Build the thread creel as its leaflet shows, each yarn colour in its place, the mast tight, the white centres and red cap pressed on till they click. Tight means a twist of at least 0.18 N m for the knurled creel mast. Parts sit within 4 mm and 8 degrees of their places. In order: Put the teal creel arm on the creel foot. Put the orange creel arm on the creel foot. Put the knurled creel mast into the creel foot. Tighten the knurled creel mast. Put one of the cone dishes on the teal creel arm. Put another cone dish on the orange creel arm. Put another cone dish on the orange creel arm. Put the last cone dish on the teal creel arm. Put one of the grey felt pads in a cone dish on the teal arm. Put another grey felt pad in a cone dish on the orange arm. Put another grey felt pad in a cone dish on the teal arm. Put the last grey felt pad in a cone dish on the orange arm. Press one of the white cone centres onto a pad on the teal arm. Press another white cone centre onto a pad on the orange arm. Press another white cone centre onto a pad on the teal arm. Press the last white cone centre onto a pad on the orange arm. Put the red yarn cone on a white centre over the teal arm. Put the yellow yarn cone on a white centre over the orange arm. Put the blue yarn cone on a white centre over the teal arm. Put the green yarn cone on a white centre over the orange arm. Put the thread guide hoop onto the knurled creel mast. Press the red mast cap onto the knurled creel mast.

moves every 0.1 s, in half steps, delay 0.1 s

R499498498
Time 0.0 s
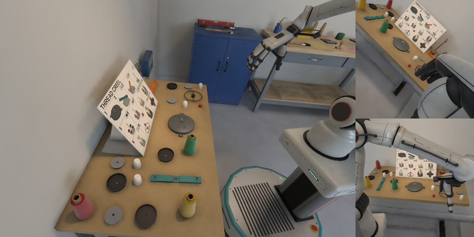C542 R628603483500600500402500482136t521485675i530648677m506649678r482650673l460647646e664505397

B503498500
B513492500
B525485500
B536479500
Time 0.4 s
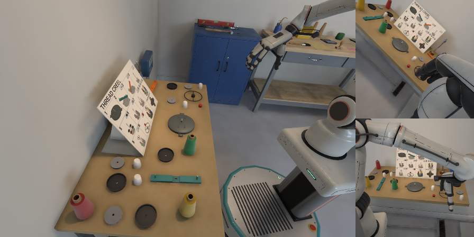C542 R625602485499600500402499482136t521484675i530648677m506649678r482650673l460647646e662505397

B544474500
B549470500
B551469500
B550470500
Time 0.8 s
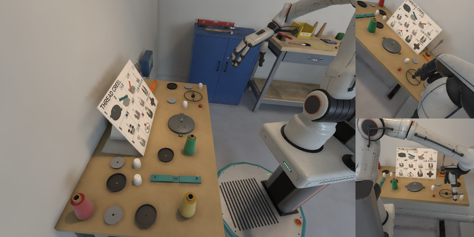C542 R606603491499600500402499482136t521484675i530648677m506649678r482650673l460647646e642505405

B545473500
B537478500
B527484500
B515491500
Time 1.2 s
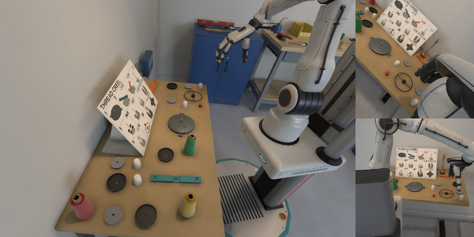C542 R584603500500600500402500482136t521484675i530648677m506649678r482650673l460647646e620505413

hold
hold
hold
hold
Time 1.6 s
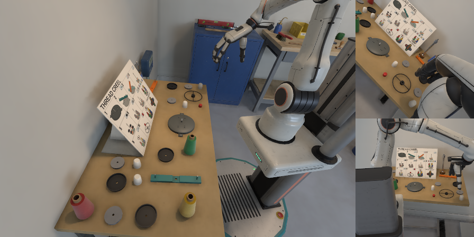C542 R581603501500600500402500482136t521484675i530648677m506649678r482650673l460647646e616505414

hold
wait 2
Ri499500500m500493500r500499500
Ri496500500m500459494r500474501l501492504
Ri494500500m501425465r501432485l504456509
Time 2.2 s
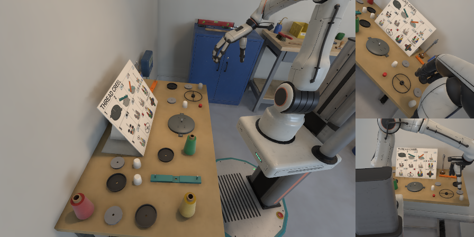C542 R580603501500600500402500482136t521484675i530649677m506647678r482649673l460647646e616505414

Ri493500499m503430440r503414443l509417484
Rm504461439r503443428l509422443
Rr502479448l506460433
Rm500497487r501498482l500494458
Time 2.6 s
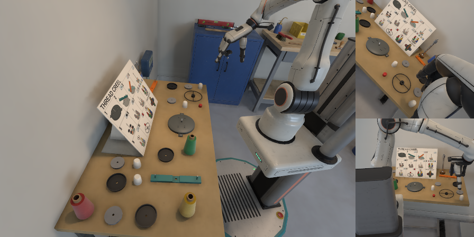C542 R580603501500600500402500482099t521484675i522644678m508565619r485558619l469561627e616505414

Rr501500497l500502487
R498500496t500502500i500499500r500501493l501501497
R491496486500496500500t500507501i500494500l501501499
R482494471500492500500t500512501i500491500
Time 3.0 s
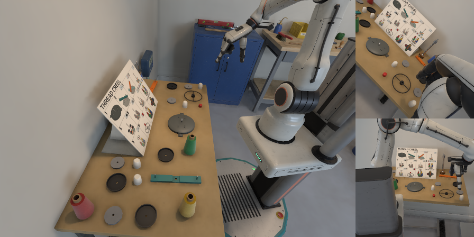C542 R580603501500600500402499482095t522485675i522642678m509562606r486557598l470555586e616505414

R470500450500488500500t500515501i500492499r500500499
R459510433500482500500t500513500i500491499
R448522414500476500500t500512500i500489500
R440528402500474500500t500512500i500488500
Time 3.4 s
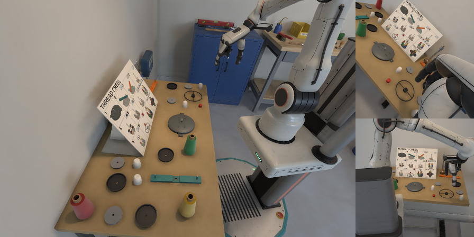C542 R574603491500600500404500473072t522502677i522630678m508562606r486557594l470556585e615503408

R436532397500472500500t500512500i500488500
R436532397498470501500t500511500i500489495
R435532396498470501500t500509496i500488487
R436532397499470503500t500509490i502488479
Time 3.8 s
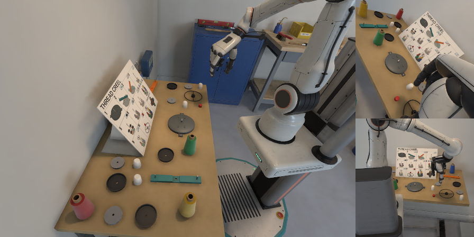C542 R561610470501600501412501453050t522516677i522613677m508562606r486557594l470556585e614502400

R437532399497470504500t501510483i502490485
R436534398497470504500t500506488i501497492
R437534399497470504500t500504490i500498498
R437534399497470504500t500502497
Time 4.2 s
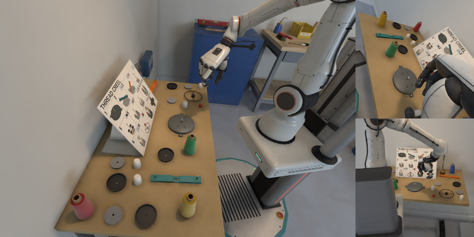C542 R547618447501600501425501434030t523529661i524600657m508562606r486557594l470556585e613501396

R437534399497470504500t500505499i500495499m500500498r500500498l500500499
R436534398497468504500t501503497i500500501m500500499r500500499l500499500
R438534397497470504500t500502499i500498500l500500499
R438534397497470504500t501506496i501495498m500500496r500501497l501501497
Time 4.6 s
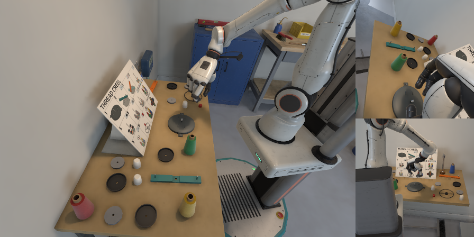C542 R533626425501600501443501418024t523534657i524597656m509561605r486557593l470555584e609502397

R441536398497470504500t500498500i500501500m500500501r500500501l501500500
R443536399497472504500t501499499
R445536398497474504500
R445536393497474504500l500500501
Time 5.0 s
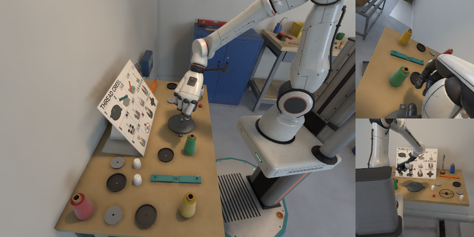C542 R521633405502600501461502408022t523535655i524596656m509561604r486557593l470556583e598504399

R450538393495476504500
R453540392495478504500
R458540392497480504500
R461542390497482504500
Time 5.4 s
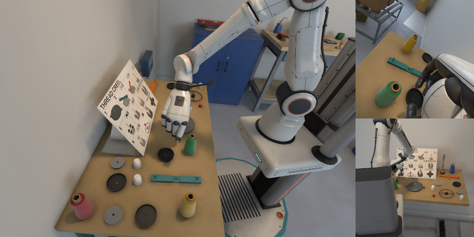C542 R510642382502600501479502402025t524534655i524599656m509561606r486557594l470555585e583508396

R467544392495484504500
R470544395495484504500
R477544409495488504500
R483542426497492504500
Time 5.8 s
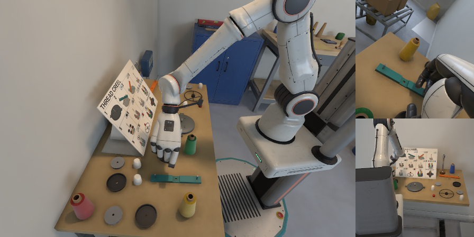C542 R502652358502600501493502400025t524534655i524599656m509561606r486557594l470555585e570515389

R489536452497494504500
R492528475
R498518490
hold
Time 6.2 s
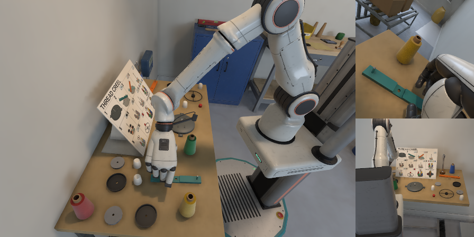C542 R498660344501600501500501400025t524534655i524599656m509561606r486557594l470555585e562520384

hold
hold
hold
hold
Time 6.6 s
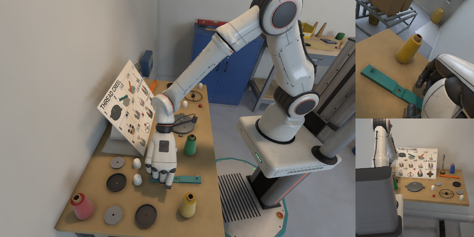C542 R498662343500600500500500400025t524534655i524599656m509561606r486557594l470555585e562521384

hold
R501496502
hold
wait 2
R509516496
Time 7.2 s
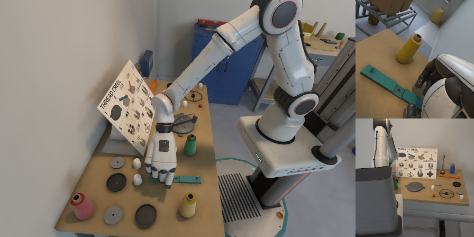C542 R498662343500600500500500400025t524534655i524599656m509561606r486557594l470555585e562521384

R516534492
R514542493
R509536496
R504520500498500501500
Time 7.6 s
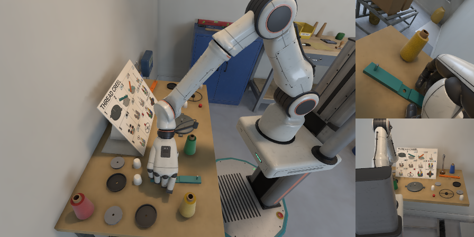C542 R500668342500600500500500400025t524534655i524599656m509561606r486557594l470555585e559523383

R504508503
hold
Ri499502502
hold
R504510503i499502503
R503512501t500500501
R501498502500500500500
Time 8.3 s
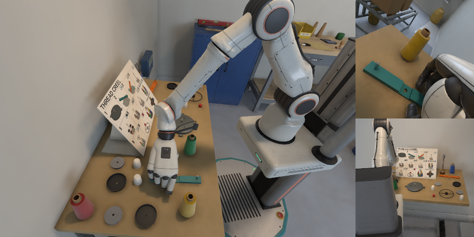C542 R500670342500600499500499400024t524534654i524598655m509561606r486557594l470555585e558524383

R503498501i499503503
R503502501i499503502
hold
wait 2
R505488502
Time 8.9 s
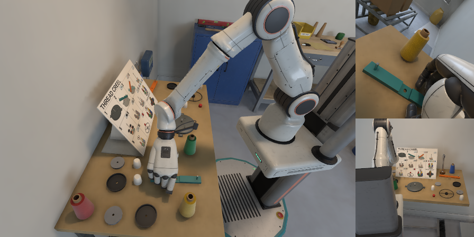C542 R500669342500600499499499400024t524534655i524598657m509561606r486557594l470555585e558524383

R505474502
R503462501i500500499
R500458500i500499499
R500464500i500498499
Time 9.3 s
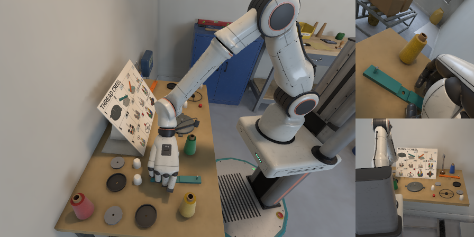C542 R500665342500600499500499400025t524534655i523601658m509561606r486557594l470555585e561521383

R503472501502498499500i500499499
R503484501
R501494502500500500500
hold
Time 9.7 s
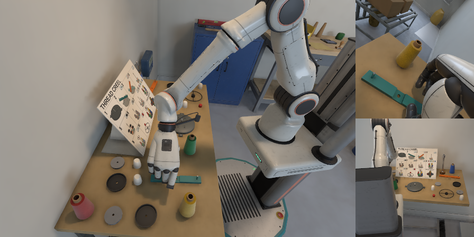C542 R500659342500600500500500400025t524534655i523599657m509561606r486557594l470555585e565518383

hold
R503496501
R503494501
R502502499
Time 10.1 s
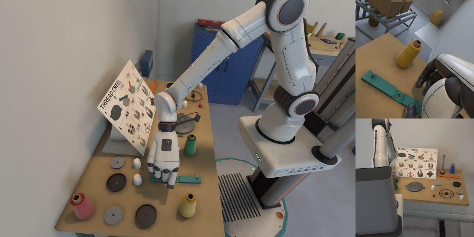C542 R500659342500600500500500400025t524534655i523599656m509561606r486557594l470555585e565518383

R500514500
R500520500
R501518502
R503510501
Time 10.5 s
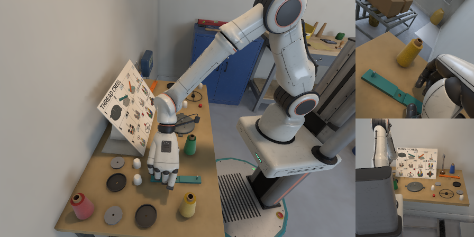C542 R500661342500600500500500400025t524534655i523599656m509561606r486557594l470555585e563520383

hold
R503498501
hold
R501502502
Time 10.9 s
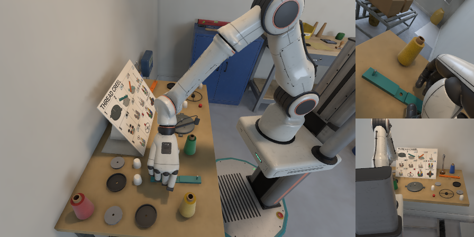C542 R500663342500600500500500400025t524534655i523599656m509561606r486557594l470555585e562520383

R501516502
R501532502
R501536502
R502532504
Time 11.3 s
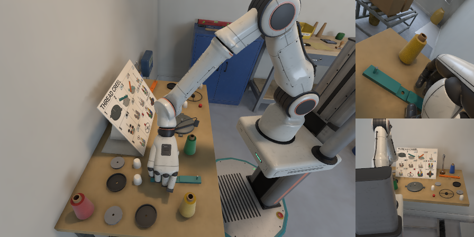C542 R500667342500600500500500400025t524534655i523599656m509561606r486557594l470555585e560522383

R502518504
R504510503
Ri500500502
hold
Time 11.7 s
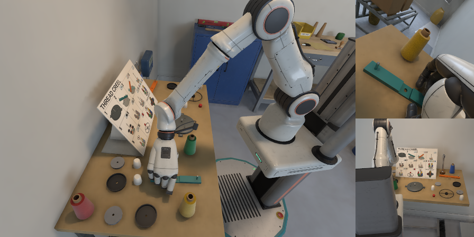C542 R500670342500600499500499400024t524535654i524599655m509561606r486557594l470555585e558524383

R504510503
R504512503
R504514503i500500503
R501498502500500500500i499500503
Ri499501503
R504502503
hold
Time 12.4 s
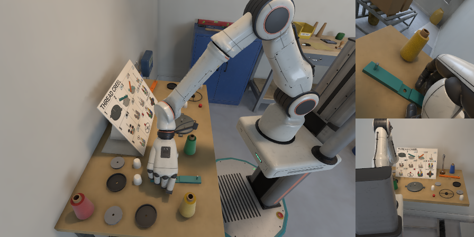C542 R500669342500600499500499400024t524534655i523598657m509561606r486557594l470555585e558524383

hold
hold
R505490502
R505476502
R503464501503500501500i500500499
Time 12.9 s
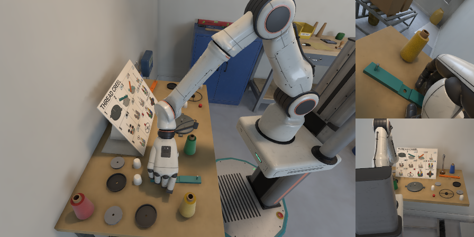C542 R500668342500600499500499400025t524534655i523599658m509561606r486557594l470555585e559523383

R501462502
R501466502
R501474502
hold
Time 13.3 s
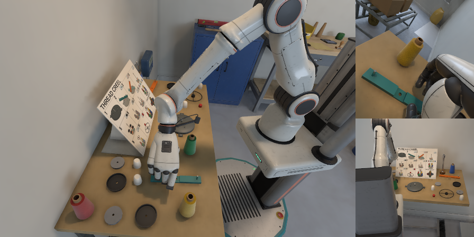C542 R500661342499600500500500400025t524534655i523599657m509561606r486557594l470555585e564519383

hold
R503498501
hold
hold
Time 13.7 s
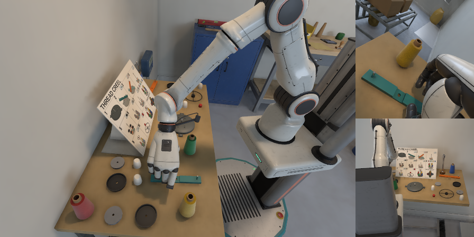C542 R500659342500600500500500400025t524534655i523599657m509561606r486557594l470555585e565519383

R503500501
R503502501
R501512502
R500520500
R500514500
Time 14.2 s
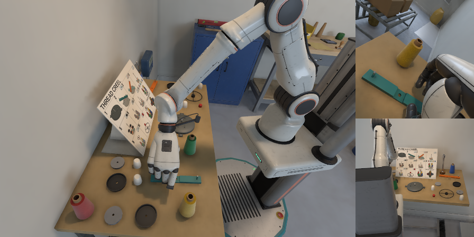C542 R500661342500600500500500400025t524534655i523599657m509561606r486557594l470555585e564519383

hold
R503498501
hold
hold
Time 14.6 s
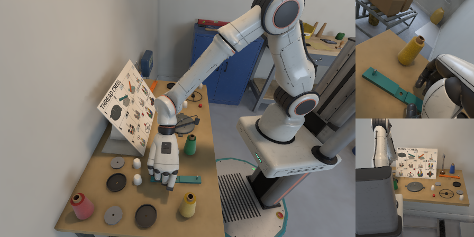C542 R500663342500600500500500400025t524534655i523599657m509561606r486557594l470555585e563520383

hold
R501516502
R501532502
R501538502
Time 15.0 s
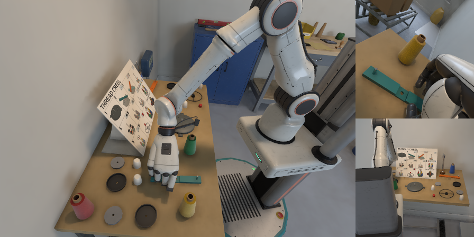C542 R500664342500600500500500400025t524534655i523599657m509561606r486557594l470555585e562521383

R501530502
R503516501
R504510503500500500500
hold
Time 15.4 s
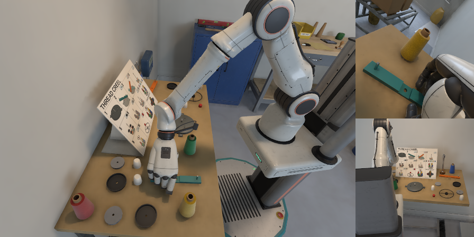C542 R500670342500600499500499400024t524534655i524598655m509561606r486557594l470555585e558524383

hold
R504510503
R504512503
R504514503i500501502
R500498500500500500500
R503498501i499501503
hold
